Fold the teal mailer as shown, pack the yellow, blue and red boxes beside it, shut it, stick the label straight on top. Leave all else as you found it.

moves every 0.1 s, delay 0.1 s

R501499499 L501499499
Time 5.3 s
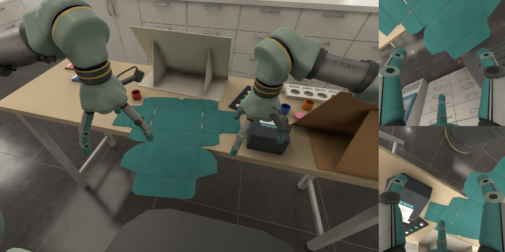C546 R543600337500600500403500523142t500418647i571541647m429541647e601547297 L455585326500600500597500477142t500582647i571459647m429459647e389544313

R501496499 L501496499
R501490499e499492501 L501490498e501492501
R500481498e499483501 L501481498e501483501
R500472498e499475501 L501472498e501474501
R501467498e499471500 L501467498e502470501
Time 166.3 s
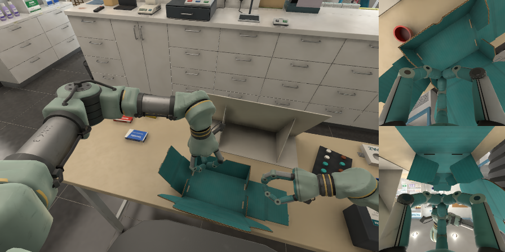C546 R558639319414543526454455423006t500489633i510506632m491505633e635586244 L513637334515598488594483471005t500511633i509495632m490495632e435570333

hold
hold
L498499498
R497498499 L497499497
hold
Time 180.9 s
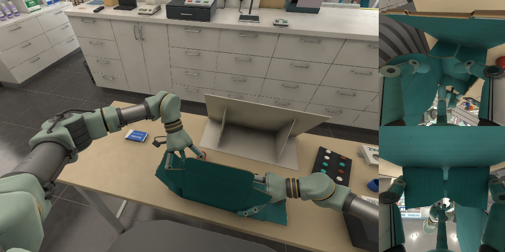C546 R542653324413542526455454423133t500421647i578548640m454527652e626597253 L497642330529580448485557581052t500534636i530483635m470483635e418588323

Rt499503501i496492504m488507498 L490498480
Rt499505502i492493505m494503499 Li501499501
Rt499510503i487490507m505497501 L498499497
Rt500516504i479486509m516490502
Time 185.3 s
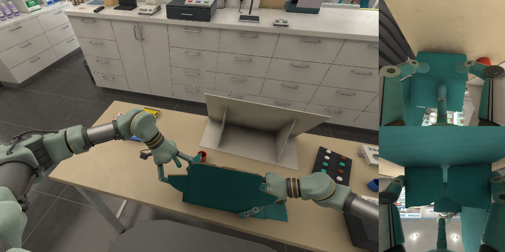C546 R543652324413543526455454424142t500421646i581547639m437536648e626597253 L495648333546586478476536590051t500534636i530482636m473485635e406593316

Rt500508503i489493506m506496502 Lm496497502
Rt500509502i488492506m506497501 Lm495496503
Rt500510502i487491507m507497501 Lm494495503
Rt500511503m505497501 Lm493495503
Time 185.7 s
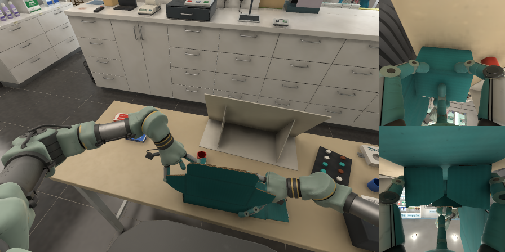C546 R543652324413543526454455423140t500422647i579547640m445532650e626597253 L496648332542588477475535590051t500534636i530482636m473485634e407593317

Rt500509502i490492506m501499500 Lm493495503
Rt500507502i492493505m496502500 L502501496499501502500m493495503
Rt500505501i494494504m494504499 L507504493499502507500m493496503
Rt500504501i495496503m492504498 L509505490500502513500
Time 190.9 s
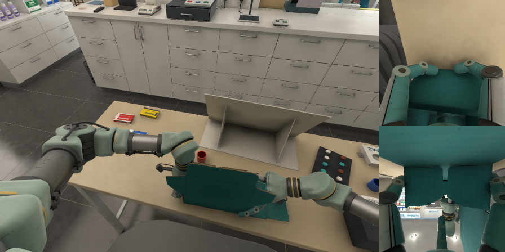C546 R543652324413543526455455423142t500420646i579547640m440534649e626597254 L497665326505599489466512593042t500534634i517494634m469483636e425594323

Rt501507502i489493506m504498501 Li492501498
Rt501509502i487492507m507496501 Li491501498
Rt501512503i483490508m510494501 Li491501498
Rt501511503i485491507m507496501 Li491501498
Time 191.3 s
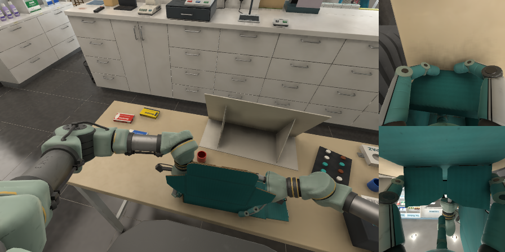C546 R543652324413542526455455423140t500422647i579548640m445532650e626597254 L497666326505599489466512593040t500534634i515496635m469483636e425594323

Rt501509502i488491506m501499500 Li491501498
Rt501507502i492493505m496503499 Li490501498
Rt501505502i494494505m492504499 Li490501497
Rt501504502i496495504m492505499 Lt500494497i489502492m508504497
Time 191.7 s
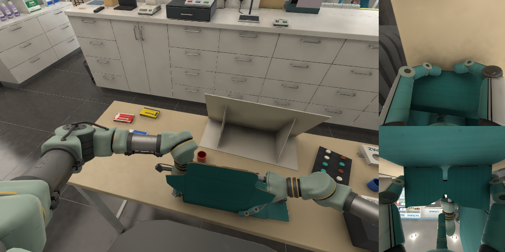C546 R543652324413543526455455423139t500421646i578548640m447531650e626597254 L497666326505599489466512593039t500534634i513498636m469483636e425594323

Rt501503501i496496503m492504498 Lt500487494i482505485m517509492
Rt500503501i497496502m494504498 Lt500483491i476508478m524513486
Rm496502499 Lt500489494i479506481m519510489
Rt500506502i493496504m500500501 Lt500490496i479506486m514507490
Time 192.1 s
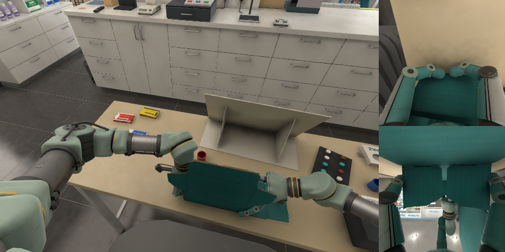C546 R543652324414543526454455423142t500418646i581547639m438536648e626597253 L496666326504599488466512593012t500519627i503505626m485492628e425594323

Rt500509503i490494506m505497502 Lt500493499i482504491m510505494
Rt500514504i485491508m512493503 Lt500496501i486502495m506503497
Rt501519504i479487509m518489502 Lt500500502i491499498m502500500
Ri480487509m515491501 Lt500504502i496496501m496497502
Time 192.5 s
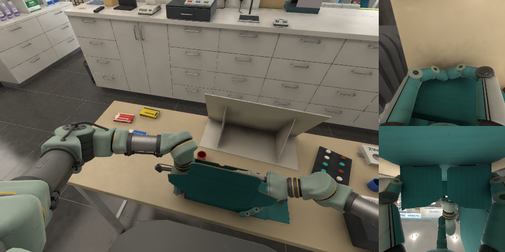C546 R543652324414543527454455423141t500420646i579547640m445532650e626596253 L496666326504599488466512593012t500518630i501506630m484492630e425594323

Rt500516504i483488508m508496500 Li496495501
Rt500513503i486488507m500501500 Lt500498501i495496499m500500501
Rt500511503i489489507m495503500 Lt500492498i488500492m508505496
Rt500508502i493491505m490506499 Lt500487494i481504484m516509490
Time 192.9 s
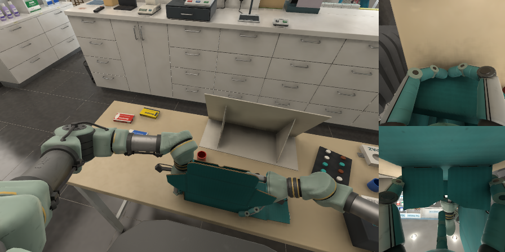C546 R543652324414543526454455423132t500422646i577548640m455526651e626597253 L496666326505599488466513593015t500519631i504505633m482489632e425594323

Rt500506502i495492504m488506498 Lt500487492i478506479m518511487
Rt500504502i497493504m489506498 Lt500492494i482504484m511506492
Ri496494504m492505499 Lt500495497i486500490m507504496
Rt500504502i496496504m494504499 Lt500500499i492497496m501501500
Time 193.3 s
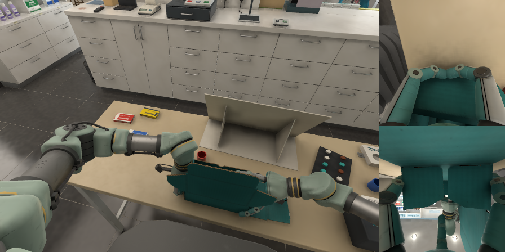C546 R543652324414543526454455423142t500420646i581547639m442533649e626597253 L496666326504599488466512593009t500516631i503505632m486492630e425594323

Ri495497503 Lt500502500i495495498m498499501
Rt500507502i492494505m501499500 Li495495498
Rt500510503i487492507m507496501 Lm499500501
Rt500514503i482489508m514492502 Lt500496498i488499492m506504497
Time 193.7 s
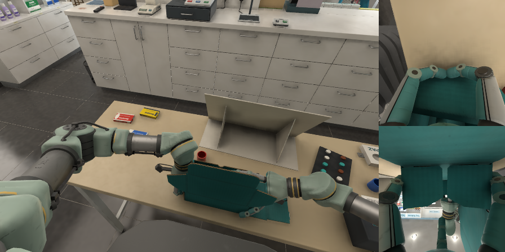C546 R543652324413543526455455423142t500420646i581547639m439535649e626597253 L496666326504599489466512593012t500518631i504504633m484490631e425594323

Rt501515504i481488509m513492502 Lt500490494i481503484m513508491
Rt501513503i485489508m508496501 Lt500487492i477506479m517510487
Rt500511503i489490507m500500501 Lt500492495i481504484m512507491
Rt500509502i491491506m495503499 Lt500496498i485501490m507504496
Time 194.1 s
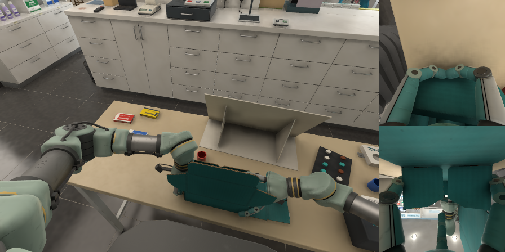C546 R543652324413543526454455423134t500422647i578548640m452528651e626597253 L496666326504599488466512593009t500515630i504505632m486492630e425594323

Rt500506502i493492505m491505499 Lt500500499i491497495m502501499
Rt500505502i495493504m491505498 Lt500503501i494495498m498499501
Rt500504501i496495503m491505498
Rt500504501i496495503m493504498
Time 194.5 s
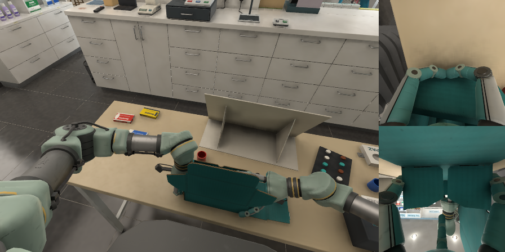C546 R543652324413543526454455423142t500420646i580548639m443533650e626597253 L496666326504599488466512593011t500517631i504504633m485491631e425594323

Rt500505501i494495504m497501499 Lt500496498i488500493m505503497
Rt500507502i490493506m502499500 Lt500490494i481504485m513507491
Rt501509503i487492508m507496502 Lt500487492i477506479m517510487
Rt501510503 Lt500492495i481504484m513507491
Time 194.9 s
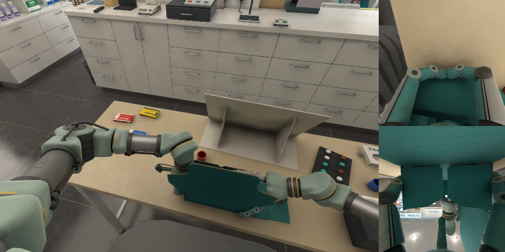C546 R543652324413543526455455423142t500421646i581547639m440534649e626597253 L496666326504599488466512593009t500515630i504504632m486492630e425594323

Rt501509503i489493506m505497501 Lt500496497i486501490m508504495
Rt501509503m502499500 Lt500501499i491497495m502501499
Rt501508503i490493506m499500500 Lt500503501i494495498m499499501
Rt501508502i492493505 Lt500503501i494495498
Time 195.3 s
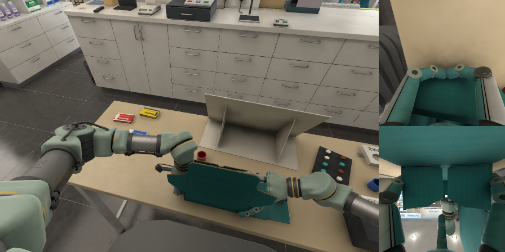C546 R543652324413543526455455423140t500421647i580548640m446531650e626597253 L496666326504599488466512593010t500517631i504504633m485492631e425594323

Rt501507502m498501499
Rt501508502 Lt500496498i488499493m505503497
Rt501507502m499501500 Lt500490494i481504485m513507491
Rt501506502i492494505m498501500 Lt500487492i477506479m517510487
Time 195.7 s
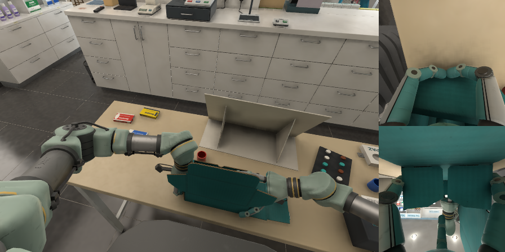C546 R543652324413543526455455423142t500421646i580548639m444532649e626597253 L496666326504599488466512593009t500516630i504504633m486492630e425594323

Rt501506502m498502500 Lt500490494i479505481m514508489
Rt501506502 Lt500494496i484502487m509505493
Rt501508502i491493505m501500500 Lt500499498i489499493m504502497
Rt501509502i490492506m503498500 Lt500503501i494495498m499499501
Rt501509503i489492507m504497501 Lt500503501
Rt501509503
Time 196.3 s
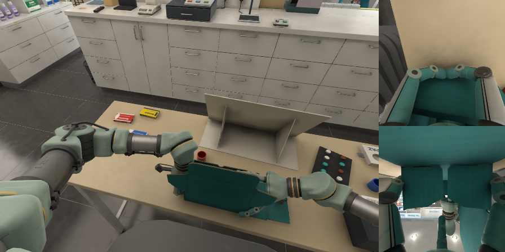C546 R543652324413543526455455423142t500422646i580548639m444533649e626597253 L496666326504599488466512593011t500517631i504504633m485492631e425594323

Rt501508502i490493506m500500501 Lt500497498i488499493m505503497
Rt501507502i491493506m498501500 Lt500490494i481503485m512507491
Rt501507502 Lt500487492i477506479m516510487
Rt501507502i491493505m498501499 Lt500492495i481504484m512507491
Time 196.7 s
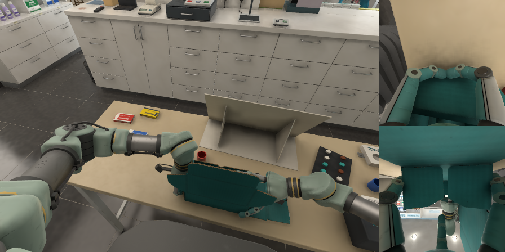C546 R543652324413543526455455423142t500421646i581548639m444532650e626597253 L496666326504599488466512593009t500515630i504504632m486492630e425594323

Rt501507502 Lt500496497i486501490m507504495
Rt501506502i491494505 Lt500500499i491497495m502500499
Rt501507502 Lt500503501i494495498m499499501
Rt501507502i491493506m501500500 Lt500503501m499499501
Rt501508502
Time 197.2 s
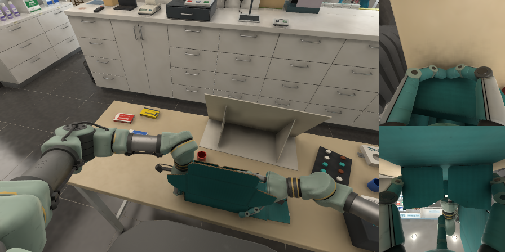C546 R543652324413543526455455423142t500421646i580548639m443533650e626597253 L496666326504599488466512593011t500518631i504504633m485491631e425594323

Rt501508502 Lt500496498i488500492m506504496
Rt501507502 Lt500489494i481504484m513508490
Rt501507502 Lt500487492i477506479m517510487
Rt501506502i492494505m499501500 Lt500490494i479505482m514508490
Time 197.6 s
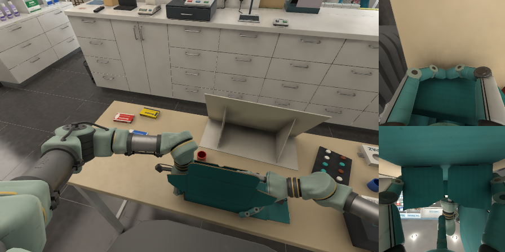C546 R543652324413543526455455423142t500422646i580548639m444533650e626597253 L496666326504599488466512593009t500515630i504505632m486493630e425594323

Rt501505502m498501500 Lt500495496i484502488m509505494
Rt501505502i493494505m497501500 Lt500499498i489498493m504502497
Rt501506502i492494505m499500500 Lt500503501i494495498m499498501
Rt501507502i489492506m502499500 Lt500503501
Rt501510503i486491508m506497501 Li494495498
Rt501510503i487491507m506497501 Lt500497498i488499493m505503497
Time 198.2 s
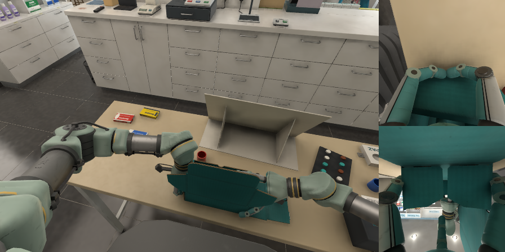C546 R543652324413543526455455423142t500421646i580548640m444533650e626597253 L496666326504599489466512593012t500518631i505503633m485491631e425594323

Rt501510503 Lt500490494i482503485m512508491
Rt501509502i489492506m501499500 Lt500487492i477506479m517510487
Rt501509503i490492506m499500500 Lt500491495i480504483m513508490
Rt501508503i491492506m498501500 Lt500495497i485501489m508504495
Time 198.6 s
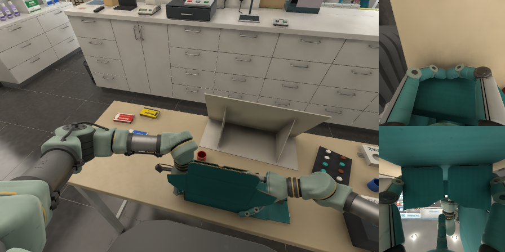C546 R543652324413543526455455423139t500421647i579548640m447531650e626597253 L496666326504599488466512593008t500515630i504504632m486493630e425594323

Rt501507502i492493505m496502499 Lt500500499i490498494m503501498
Rt501507502i493493505m496502499 Lt500504501i494495498m499499501
Rt501507502i492493505
Rt501506502 Lt500502501i494495498
Rt501506502m499501500 Lt500494497i486500491m507504495
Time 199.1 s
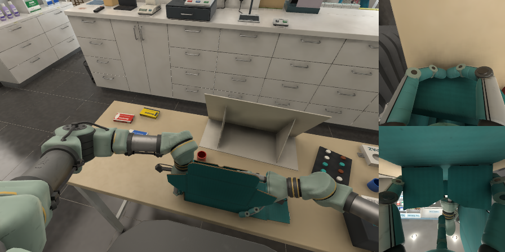C546 R543652324413543526455455423142t500421647i580548639m443533650e626597253 L496666326504599488466512593012t500519631i505504633m485491631e425594323

Rt501507502 Lt500488493i480505483m514508489
Rt501508502i491493506m501499500 Lt500487492i477506479m516509487
Rt501510503i488491507m504498501 Lt500491494i480504483m513507490
Rt501510503i487491507m505497501 Lt500496497i485501489m508504495
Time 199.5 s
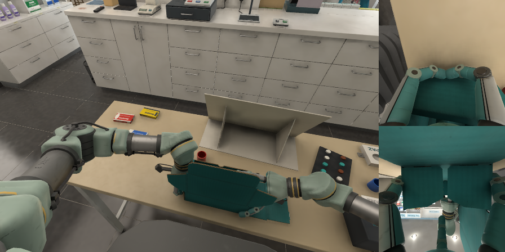C546 R543652324413543526455455423142t500421646i580548639m443533650e626597253 L496666326504599488466512593008t500515630i504504632m486492630e425594323

Rt501509503i488491507 Lt500500499i490498494m503501498
Rt501509502i489492506m501500500 Lt500504501i494495498m499499501
hold
Rt501508502i490492506m499501499 Lt500502501i494495498
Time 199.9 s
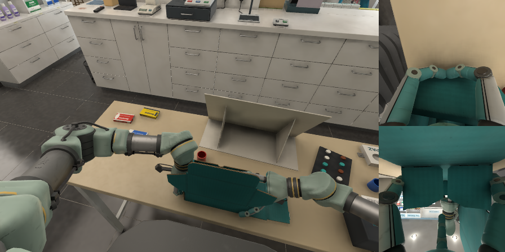C546 R543652324413543526455455423139t500422647i579548640m447531650e626597253 L496666326504599488466512593011t500518631i504504633m485491631e425594323

Rt501507503i491492506m498501500 Lt500494497i486500491m507504495
Rt501506502i492493505m497502499 Lt500488493i480505483m514508489
Rt501505502i494494505m495503499 Lt500487492i477506480m516510488
Rt501506502i493494505m497501499 Lt500492495i481503485m512507492
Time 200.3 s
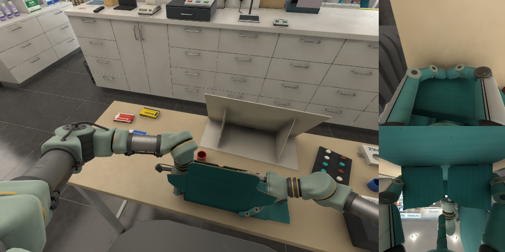C546 R543652324413543526455455423142t500421646i580548639m444533650e626597253 L496666326504599488466512593009t500515630i504504632m486492630e425594323

Rt501507502 Lt500497498i486500491m507503496
Rt501507502 Lt500501500i491497496m502500500
Rt501506502 Lt500504501i494495498m499499501
hold
hold
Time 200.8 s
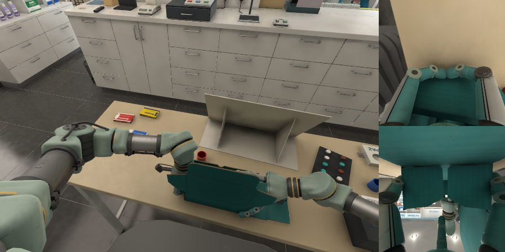C546 R543652324413543526455455423142t500421646i581548639m442533649e626597253 L496666326504599488466512593011t500518631i504504633m485491631e425594323

Lt500495497i487500491m507504496
Rt501507502i491494506m501500501 Lt500488493i480504483m514508490
Rt501507502i490493506 Lt500487492i478506479m516510487
Rt501507502 Lt500491495i480504484m513507491
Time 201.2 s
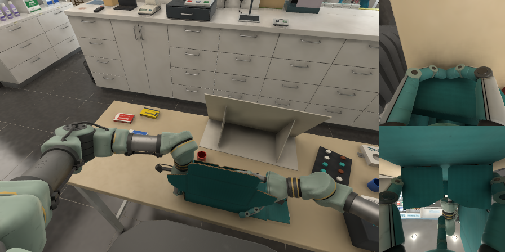C546 R543652324413543526455455423142t500421646i581548639m442533649e626597253 L496666326504599488466512593009t500516630i504504632m486492630e425594323

Rt501508502i489493506m502499500 Lt500496497i485501490m508504495
Rt501509503i488492507m504498501 Lt500500499i490497495m503501499
Rt501510503i487492507m504498501 Lt500503501i494495498m498499501
Rt501509503i488492507 Lt500503501i494495498
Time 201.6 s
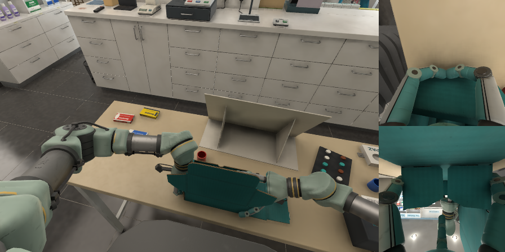C546 R543652324413543526455455423141t500422647i580548640m446532650e626597253 L496666326504599488466512593010t500517631i504504633m486492631e425594323

Rt501509503m501499500 Lm499499500
Rt501508502i489491506 Lt500498499i490498495m503502498
Lt500491495i483502487m511506492
Rt501508502i490492506m498501499 Lt500486492i477506479m517510487
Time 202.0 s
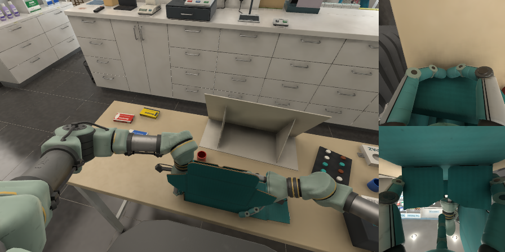C546 R543652324413543526455455423139t500421647i579548640m447531651e626597253 L496666326504599488466512593009t500516630i504504633m486492630e425594323

Rt501508502i491492506
Rt501507502m497502499 Lt500492495i481503485m512506492
Rt501506502i492493506 Lt500497497i486500491m507503496
Rt501504501i494494504m495503499 Lt500499498i490501493m505502497
Rt501503501i495495504m494503499 Lt500504500i501495497m500500499
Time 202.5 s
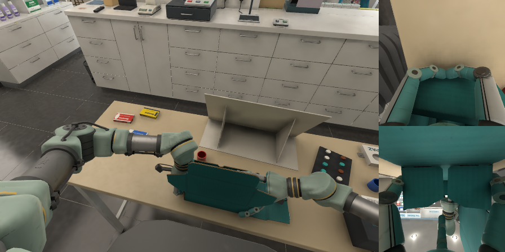C546 R543652324413543526455455423142t500421646i580548639m444532649e626597253 L496666326504599488466512593009t500515631i504505632m486493630e425594323

Rm494503499 Lt500510503i515486501m494496502
Ri494495504m498501499 Lt500512502i519483501m491495502
Rt501506502i490493506m502499501 Li518482501m491495502
Rt501508502i487491507m506496501 Lt500504500i513487500m493496502
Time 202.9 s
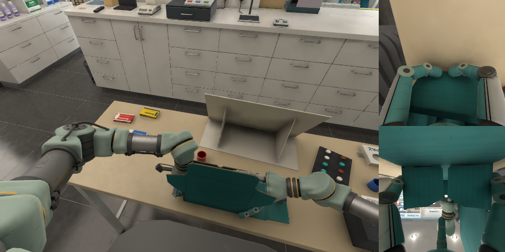C546 R542652324413542526455454423142t500421646i581548639m439535648e626597254 L497666326505599489466512593031t500526632i519492632m480488632e425594323

Rt501508502m506496501 Li507491499
Rt501509502i487490507m507496501 Lt500499500
Rt501508502i488490507m504498501 Li501498500
Rt501507502i490491506m500500501 Li499500500m501500500
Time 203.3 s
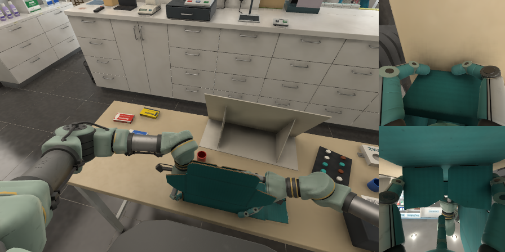C546 R542652324413542526455454423139t500423647i579549639m446531650e626597254 L497666326505599488467513593045t500528632i528482632m474485633e425595323

Rt501505502i492492506m497502500 L499500499i498502500m501501499
Rt501504501i493492505m496503499 Lt500499500i496503500m502501499
Rt501505501 Li496504501
Rt501505502 Li496503501m503502499
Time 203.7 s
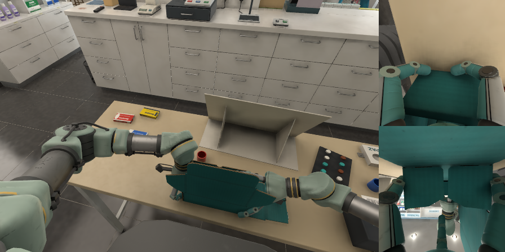C546 R542652324413542526455454423142t500422647i580549639m443533650e626597254 L497666326505599488466513593041t500527632i525484632m475485633e425595323

Rt501505502m499501500 Li497503500
Li498502500
Rt501507501i490492506m501499500 Li498502500m503502499
Rt501510502i485489508m506496501 Li498501500
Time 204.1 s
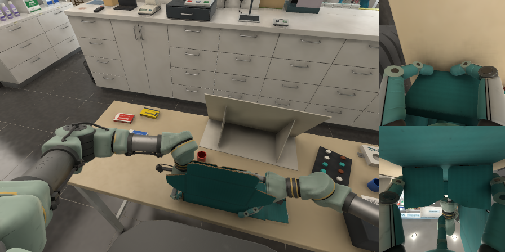C546 R542652324413542526455454423142t500422647i580548639m442534649e626597254 L497666326505599488467513593037t500526632i523487633m476486633e425595323

Rt501510502m508495501
Rt501508503i487489508m504498501
Rt501507502i490490506m499501500 Lm502501499
Rt501505501i492492505m495503499 Li499499499
